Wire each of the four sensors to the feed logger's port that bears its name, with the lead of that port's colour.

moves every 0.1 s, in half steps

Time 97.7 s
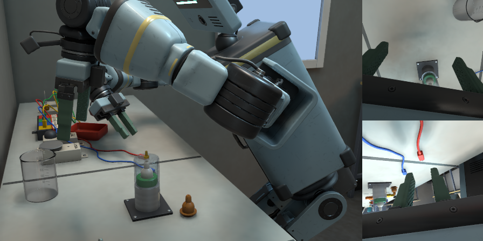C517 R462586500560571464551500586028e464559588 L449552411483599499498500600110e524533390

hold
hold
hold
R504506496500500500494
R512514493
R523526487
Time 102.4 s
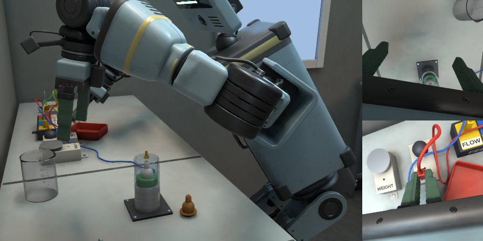C517 R414579521438575477468503595010e467538609 L449552411483599499498500600110e524534390

R484518497501492518500
R492510498501494510500
hold
hold
hold
R494504498
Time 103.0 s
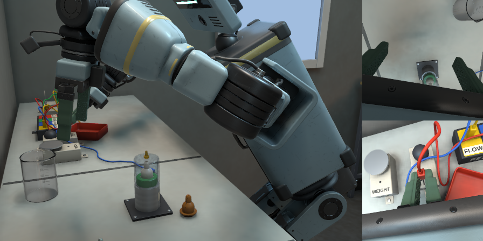C517 R412581521434571475465500593010e467540610 L449552411483599499498500600110e523533390

R488510495
R482518493500500502500
R480520493
R488520495
R494518498
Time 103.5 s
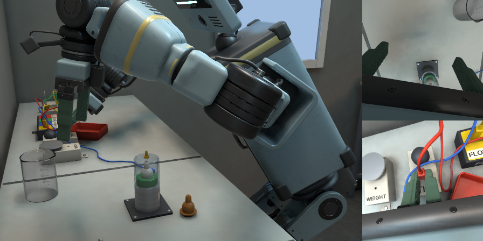C517 R408585519433570475465500594010e466542608 L449552411483599499498500600110e523533390

R498516498
R500516500
R500516500
R498516500
R498508500
R498508500
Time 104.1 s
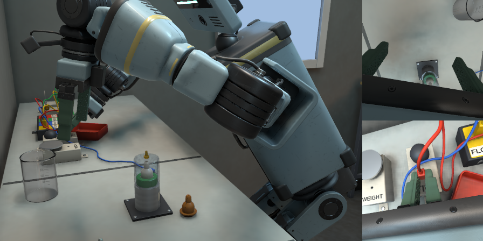C517 R408588519433570475465500593010e466544608 L449552411483598499498500600110e523533390

hold
hold
R498512500502500496500
R498520500502500494500
R498524500
R498528500502500496500
